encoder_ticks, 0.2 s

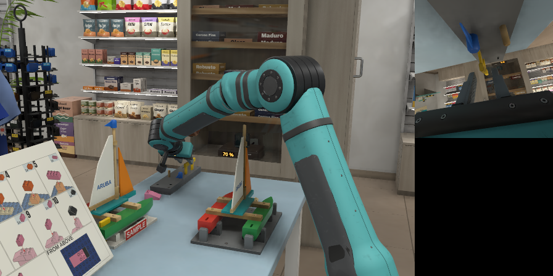R joints 42 24 92 -65 50 96, 631 -712 834, -13 -81 -58, 99 -16 0, 30. Base. Camera 264 816 1258, 18 -96 -21, -98 -19 1
2521,2322,3090,1311,2614,3142,30,0,0,2048

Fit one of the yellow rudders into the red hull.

2523,2327,3092,1306,2609,3150,30,0,0,2048
